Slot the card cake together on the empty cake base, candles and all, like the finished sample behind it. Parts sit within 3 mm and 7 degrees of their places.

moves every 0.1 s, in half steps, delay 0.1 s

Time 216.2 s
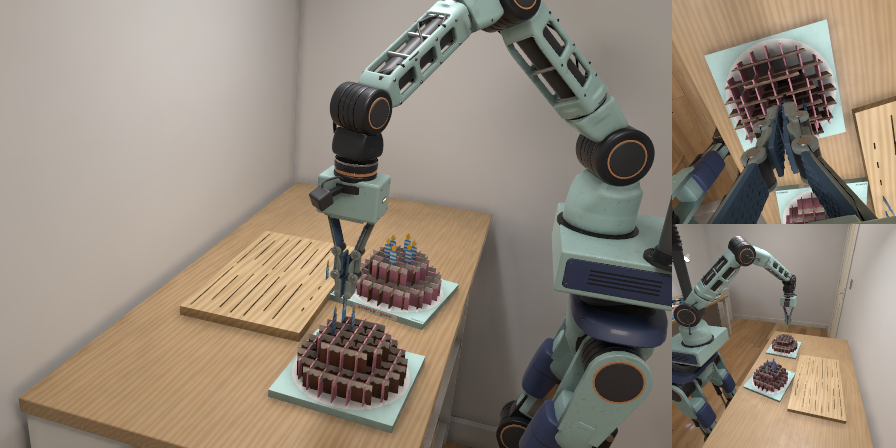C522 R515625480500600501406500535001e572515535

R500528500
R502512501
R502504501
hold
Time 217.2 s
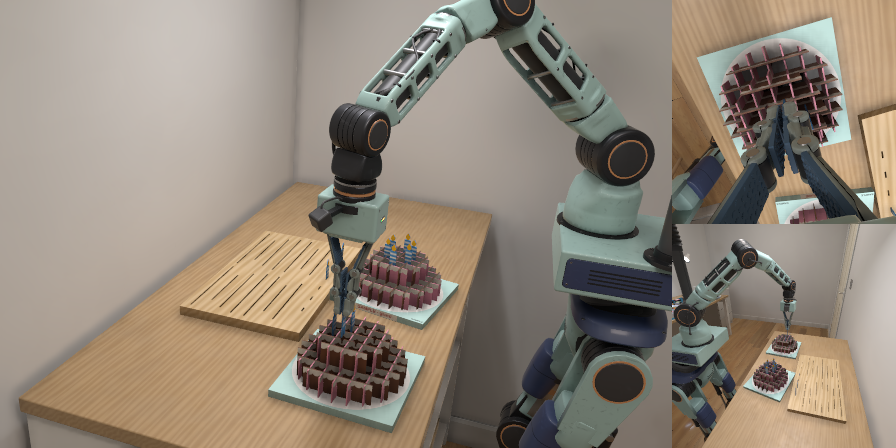C522 R515631480500600501406500535001e569518534

R501508498
R500508500
R500508500
R502510501
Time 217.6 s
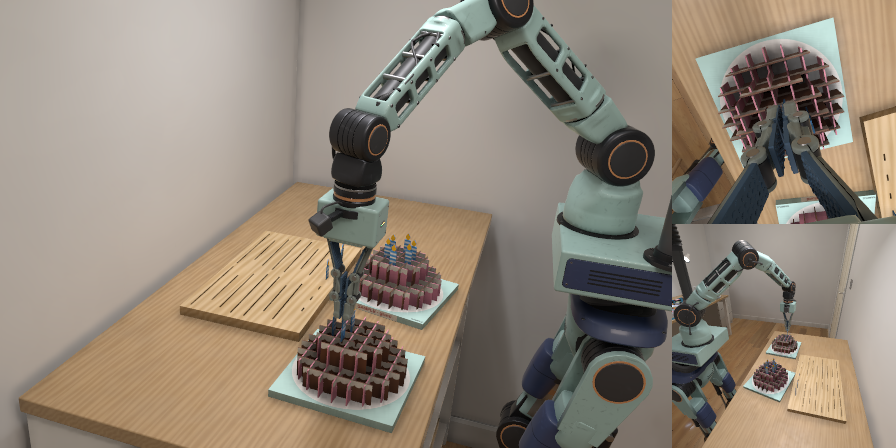C522 R515633480500600501406500535001e569519533

R500510500
R500508500
R500508500
R500510500
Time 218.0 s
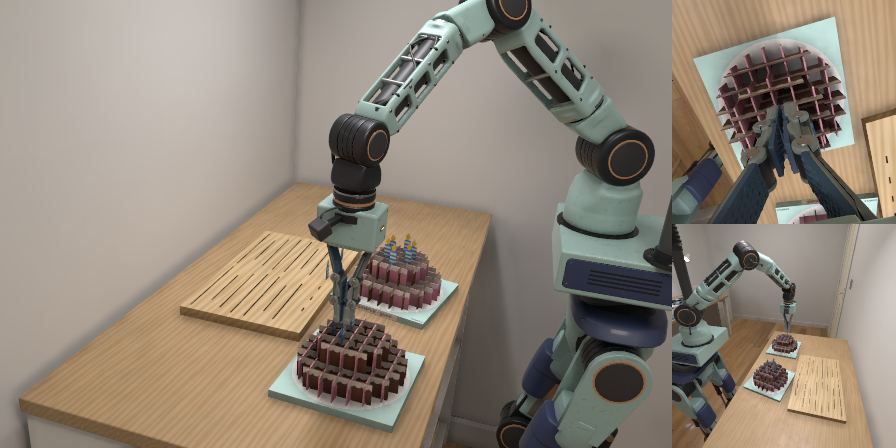C522 R515635480500600501406500535001e568520533

R500510500
R500506500
hold
R500500500
